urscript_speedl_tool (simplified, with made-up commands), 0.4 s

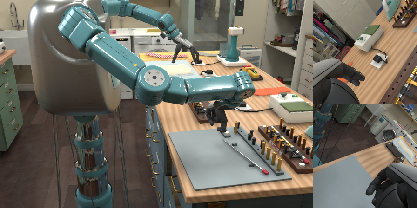R 209 509 1020, 0 100 0, -36 0 93, 19, tips 16 23 107, 17 72 108, 6 43 74. L 145 411 1611, 0 100 0, -99 0 16, 96, tips 15 12 123, 21 -106 124, 4 -106 125. Base. Camera 632, 0 37 93, 100 0 0

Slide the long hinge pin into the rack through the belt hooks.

right: speedl(in_tool([-0.049, -0.023, 0.005, 0.00, 0.02, 0.69]), a=5)
right: rq_move(214)
right: set_thumb([0.001, -0.005, 0.001])
right: set_index([0.003, -0.010, 0.001])
right: set_middle([0.000, 0.002, 0.000])
left: speedl(in_tool([0.000, 0.000, 0.000, 0.00, 0.00, 0.00]), a=5)
left: rq_move(0)
left: set_thumb([0.000, 0.000, 0.000])
left: set_index([0.000, 0.000, 0.000])
left: set_middle([0.000, 0.000, 0.000])
set_base([0.000, 0.000, 0.000])
